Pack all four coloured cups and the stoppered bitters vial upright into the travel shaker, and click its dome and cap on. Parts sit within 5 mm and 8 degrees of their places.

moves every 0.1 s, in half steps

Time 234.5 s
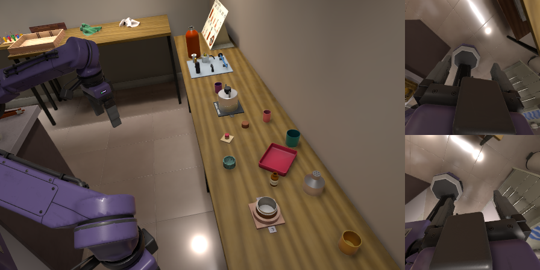C540 R460632297500600500573500431094e380565321 L413619417500600500573500432094e333588404

hold
B502500498
B509500491
B518500481
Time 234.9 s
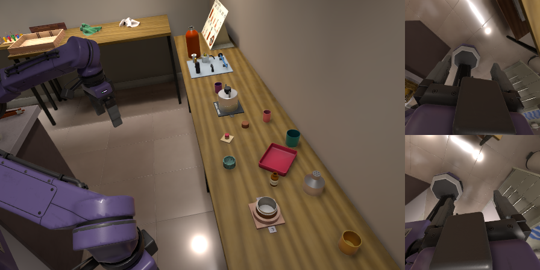C540 R460631296501600500572500430094e381565322 L415619416500600500572500430094e335588405

B527499471
R507504502 B535499462
L506502500 B543498454
R501502498 B550498447
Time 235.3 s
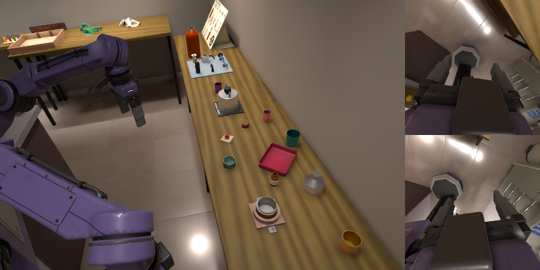C540 R468631290500600500563500422094e390565324 L437619415500600500563500422094e353588411

B557497441
L504502499 B562496436
B566496430
B569495428
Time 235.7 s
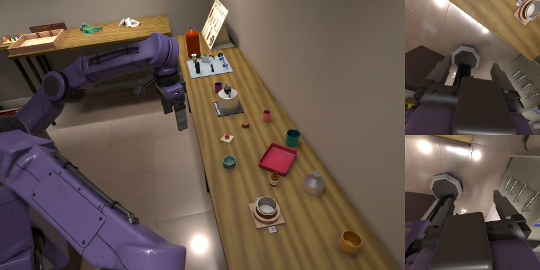C540 R479632279500600500547500412094e408565327 L473619407500600500547500412094e389589419

B572495426
R499500496 B573495424
B572495425
R499500498 B571495425
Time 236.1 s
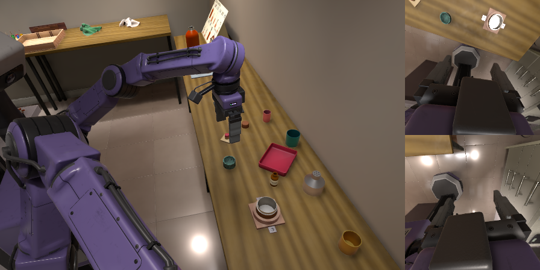C540 R488632263500600500526500403094e430565325 L511619389500600500526500403094e431589420

B569495429
B565495433
B560496438
B554496445
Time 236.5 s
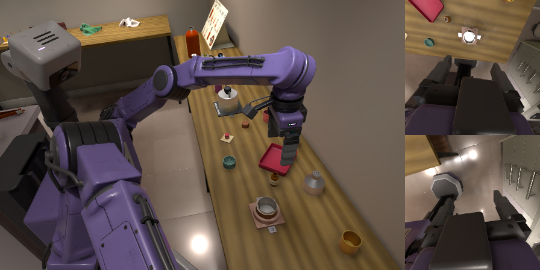C540 R494632247500600500507500400094e449565320 L541619367500600500507500400094e470589412

B548497451
R498498501 B540498459
B532498468
R499498502 B524498476
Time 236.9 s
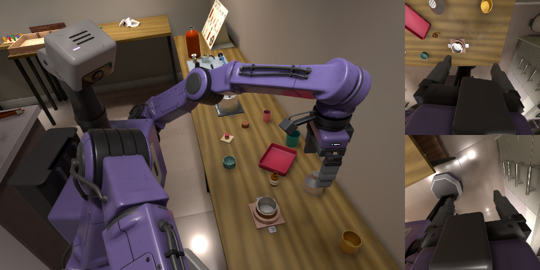C540 R495632237500600500495500400094e461565314 L556619350500600500495500400094e493589403

L495496504 B516499485
R497498503
hold
hold
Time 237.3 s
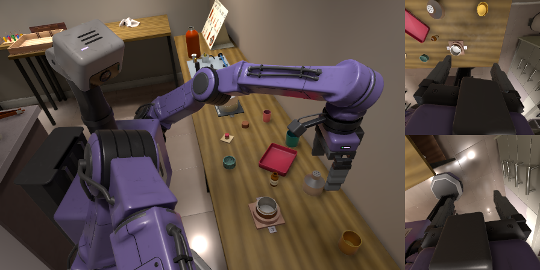C540 R497632237500600500494500400094e464565313 L558619349500600500494500400094e498589402

L496498501
hold
hold
hold
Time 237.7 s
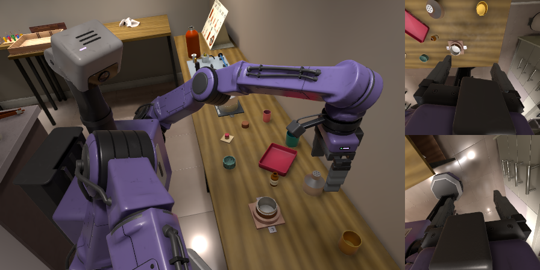C540 R496632236500600500493500400094e464565313 L558619348500600500494500400094e498588402

hold
hold
R500500500
hold
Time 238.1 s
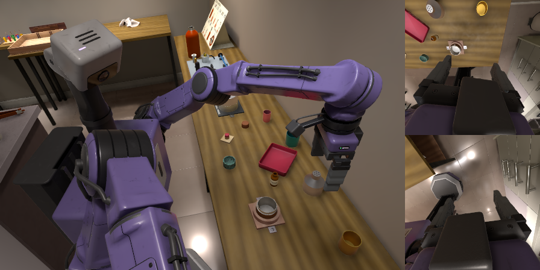C540 R496632237500600500493500400094e464565313 L558619349500600500493500400094e498588401

hold
hold
L495506512500500500460 B500500500
L491512526500500500460
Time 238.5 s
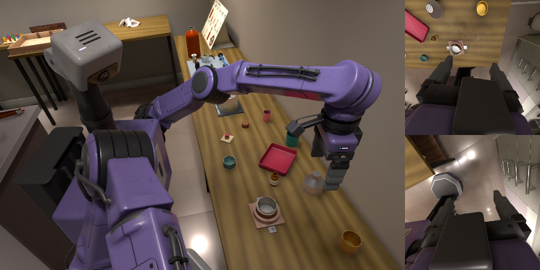C540 R496632236500600500493500400094e464565313 L558620349500600500493500400073e498588402

L482526553500500500460
L472538577500500500482
L463550596
L459554605e478470633
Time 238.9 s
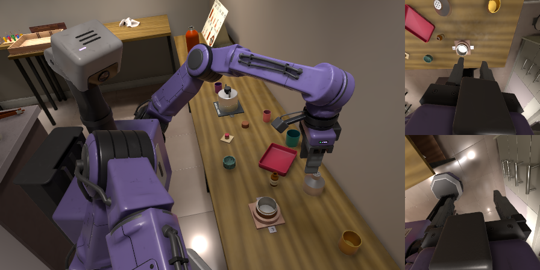C540 R496632236500600500493500400094e464565313 L553626362501600500494500400040e495580419

L456558608e477484631
L456558608e475496626
L458558610
L458558610
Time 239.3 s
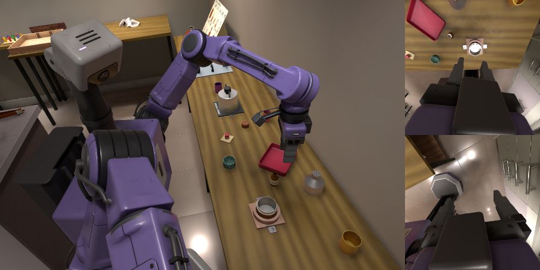C540 R496632236500600500493500400094e464565313 L546637381501600500493500400040e490578442

L456558610
L456558610e462526607
L456558610e459536605
L458560610e458544601
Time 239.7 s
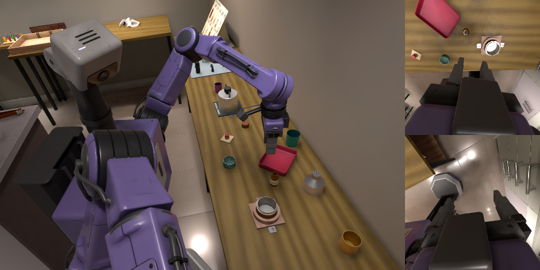C540 R496632236500600500493500400094e464565313 L539645398501600499493499400040e483582461

L458558610e451550597
L459558611
L459558611
L459558611e440582588
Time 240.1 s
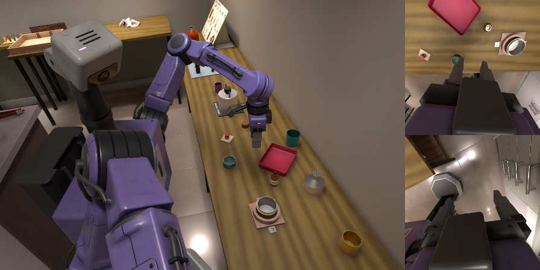C540 R496632236500600500493500400094e464565313 L531657419501600499493499400040e474592478

L459558611e440612590
L458558610e439646586
L461560611e433664573
L459560613
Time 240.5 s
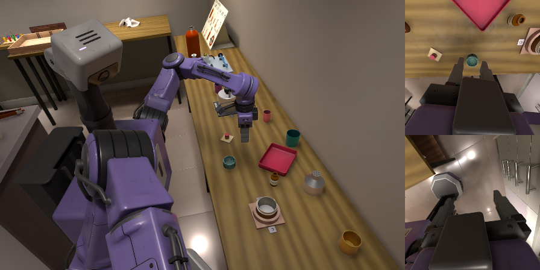C540 R496632237500600500493500400094e464565313 L524667438501600499493499400040e463615493

L459560613
L459560613
L459560611
L459560611e410610484
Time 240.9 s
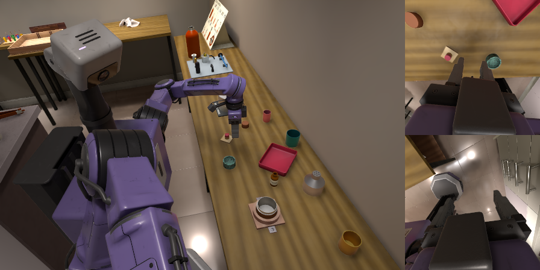C540 R496632237500600500493500400094e464565313 L517677457501600499493499400040e448644496

L460562609
L464558600
L472550577
L481538551e463522486
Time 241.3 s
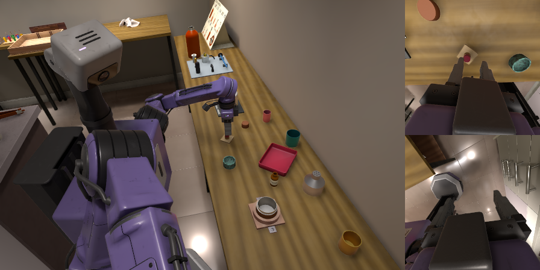C540 R496632237500600500493500400094e464565313 L511687472501600499493499400040e435658492

L491522527
hold
L499502504
hold
hold
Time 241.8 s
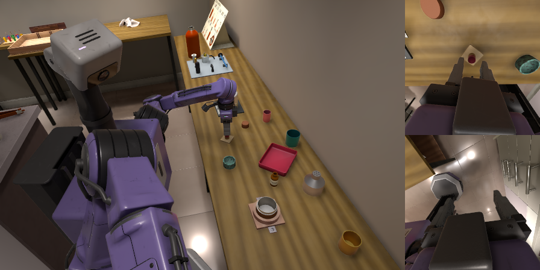C540 R496632237500600500493500400094e464565313 L511689474500600500493500400040e432659491

L499508502500500500492
L499518502
L499528502
L501532502
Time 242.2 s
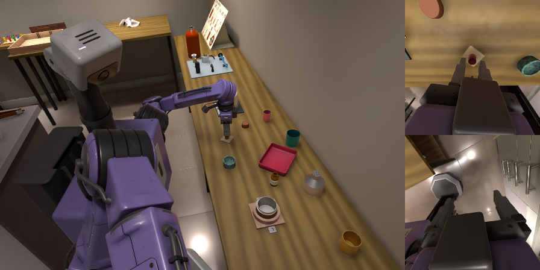C540 R496632237500600500493500400094e464565313 L510691474500600500493500400032e431660490

L501528502
L500522500
L500512500
hold
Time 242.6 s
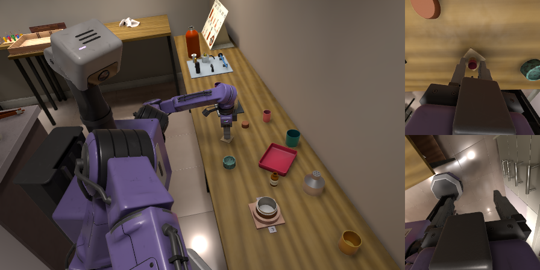C540 R496632237500600500493500400094e464565313 L510695475500600500493500400032e431662489

L498502501
hold
L500500500500500500468
L500500500
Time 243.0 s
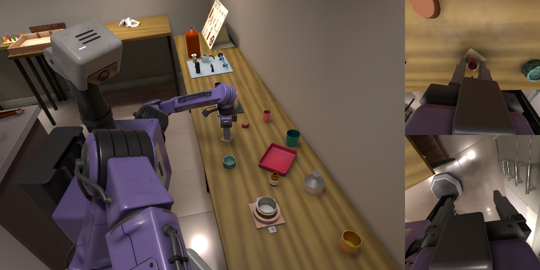C540 R496632237500600500493500400094e464565313 L510696475500600500493500400024e430663489

hold
hold
L499494498
L501480498
L511470480
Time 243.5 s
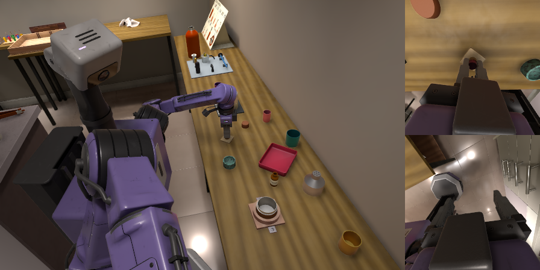C540 R496632237500600500493500400094e464565313 L510695474500600500493500400019e431662489

L528464451e545456527
L546466420e571440532
L556470399
L561472391
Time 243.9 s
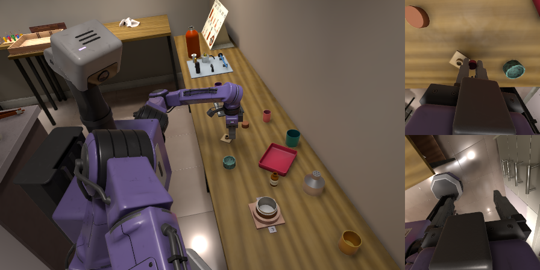C540 R496632237500600500493500400094e464565313 L517689463500600501493501400019e441652495

L562476389
L562476389e618316491
L564476388e619316464
L565476386e618344439
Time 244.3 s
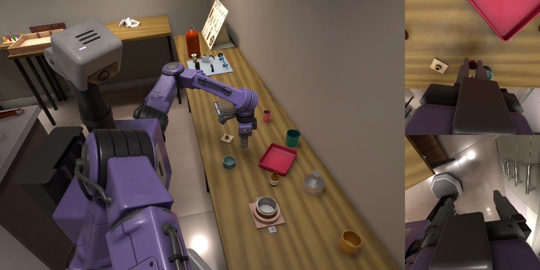C540 R496632237500600500493500400094e464565313 L527685444499600501494501400019e462621495

L567478383e614380424
L564478382e607410416
L564478382e599432410
L563480384e590450408
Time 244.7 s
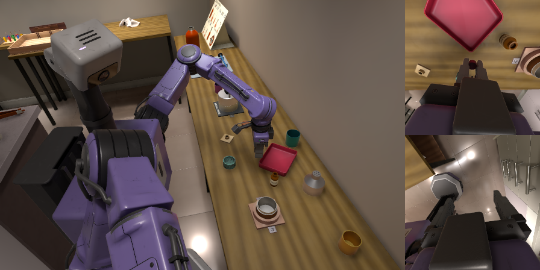C540 R496632237500600500493500400094e464565313 L539681425499600501494501400019e481603480

L560484389e582466408
L550492407
L537500431
L522504460
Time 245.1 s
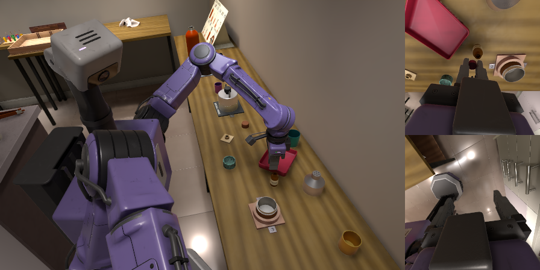C540 R496632236500600500493500400094e464565313 L548679408500600501493501400019e494598466

L512504482
hold
hold
hold
L500506500
